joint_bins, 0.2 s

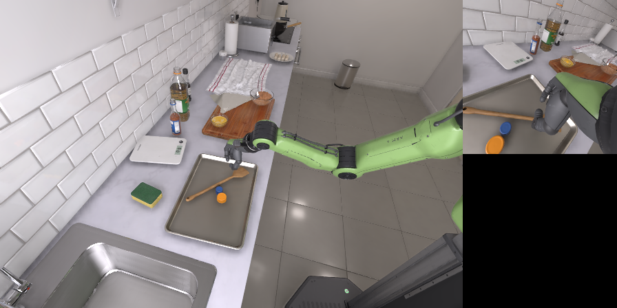R joints 20 24 93 -87 70, 571 -367 82, 21 19 -96, 39 -92 -9, 9, tips 18 30 107, 18 64 108, 6 44 74, -10 40 66. Torso joints 786. Camera 578 220 698, -1 -72 -69, -100 -4 6

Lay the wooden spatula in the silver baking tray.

done
